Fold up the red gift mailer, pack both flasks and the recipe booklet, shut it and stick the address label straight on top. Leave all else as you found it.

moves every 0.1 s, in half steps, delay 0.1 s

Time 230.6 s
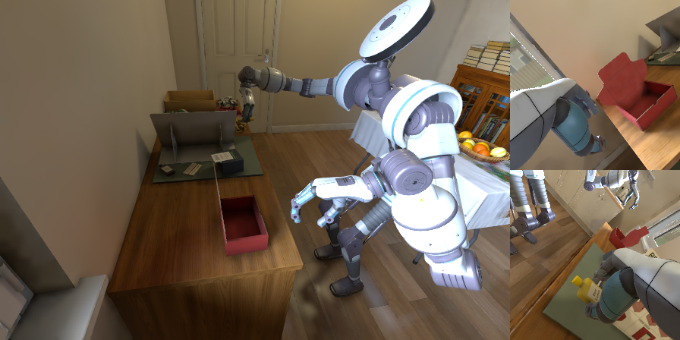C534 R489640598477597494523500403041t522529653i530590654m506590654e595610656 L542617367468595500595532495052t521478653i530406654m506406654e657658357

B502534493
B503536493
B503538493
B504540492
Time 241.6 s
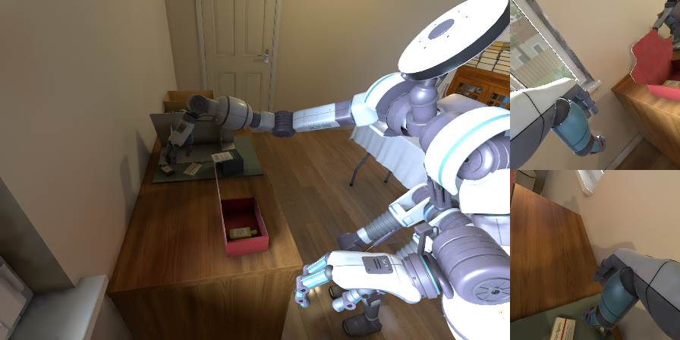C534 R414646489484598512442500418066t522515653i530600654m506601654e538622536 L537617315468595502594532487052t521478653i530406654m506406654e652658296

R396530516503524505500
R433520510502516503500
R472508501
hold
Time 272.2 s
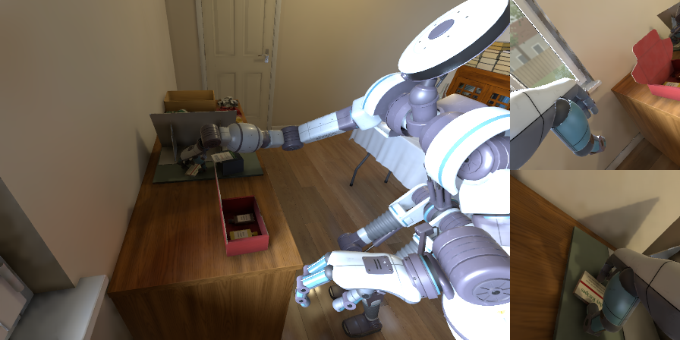C534 R428675507505597522403500522031t524523636i524593637m508554585e553643539 L537617314468595503594532487052t521478653i530406654m506406654e652659296

R500470500
R501460497
R501440494t500502499i500498499m500500499
R501424490t500502499i500498499m500500498
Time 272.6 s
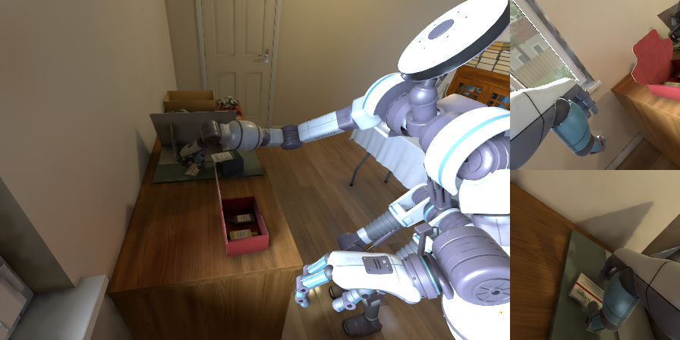C534 R428668507505597522403500522026t524526636i524590637m508554585e551640539 L537617315468595503594532487052t521478653i530406654m506406654e652659296

R504414488500498500500t500499498i500501499m500500508
R509416485499494498500t500497500i500499499e483470506
R521430482500486500500t500501498i500500499e495476518
R517464486500488500500t500502499
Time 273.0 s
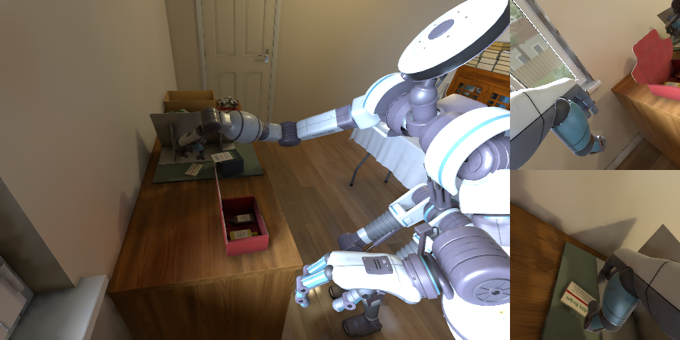C534 R430651504504597522402500519026t524525634i525589635m508554592e549635541 L537617314468595503594532487052t521478653i530406654m506406654e652659296

hold
hold
R498502501
hold
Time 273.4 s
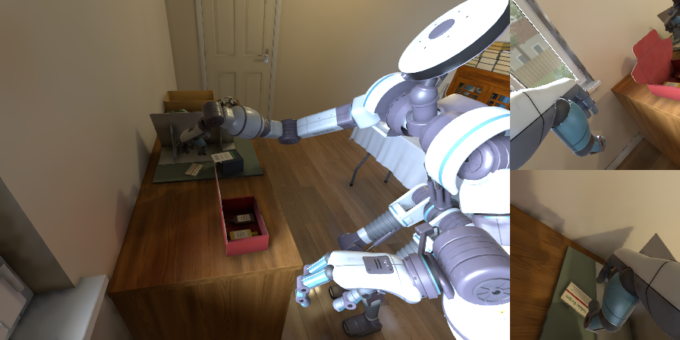C534 R431649503503597522401499515024t524528633i525589635m508554593e549635542 L537617315468595503594532487052t521478653i530406654m506406654e652659296

hold
Rt500496500i499503500
Rt499493505i498507505
Rt496490511i497509511
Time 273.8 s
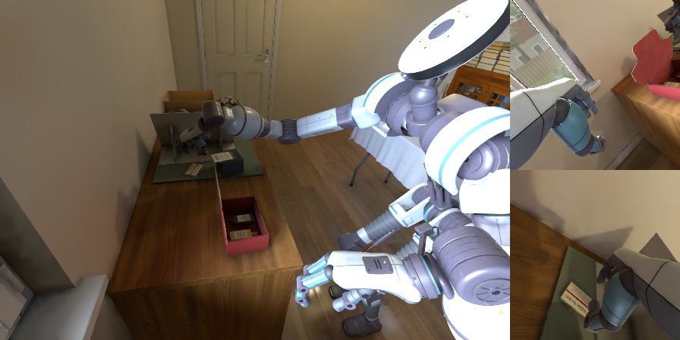C534 R431649503503597522401500515026t524526633i525591635m508554593e549635542 L537617315468595503594532487052t521478653i530406654m506406654e652658296

Rt497492512i498505510
Rt497497507i499503506
Ri499502503
Rt499500501
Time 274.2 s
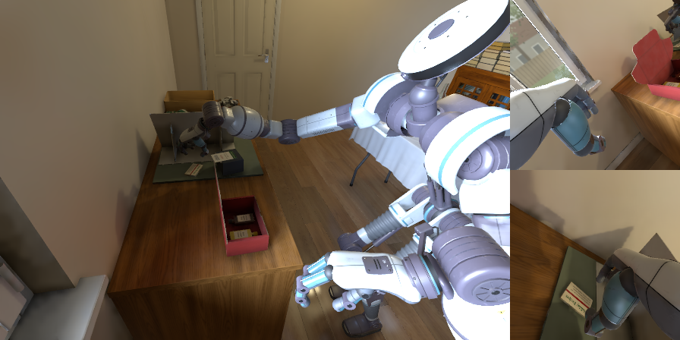C534 R431649503503597522401500515039t520517646i522598646m508554593e549635542 L537617314468595503594532487052t521478653i530406654m506406654e652658296

Rt501500500
R498510501t502498500
R494528506500504500500t502498500
R491544513500506500500
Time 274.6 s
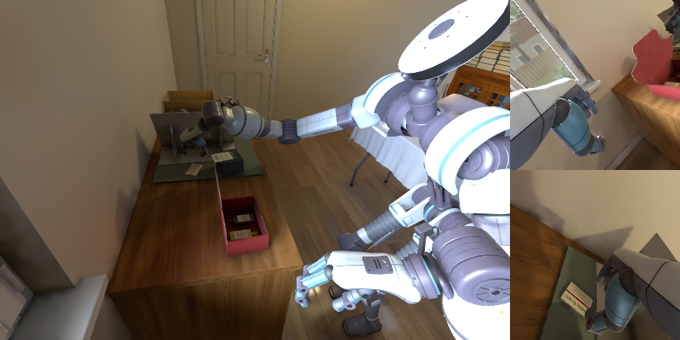C534 R431650503503597522401500515040t521517646i522600648m508554593e549636541 L537617314468595503594532487052t521478653i530406654m506406654e652658296

R488550515500506500500
R488550515500506500500
R490550514500506500500
R491546513500506500500
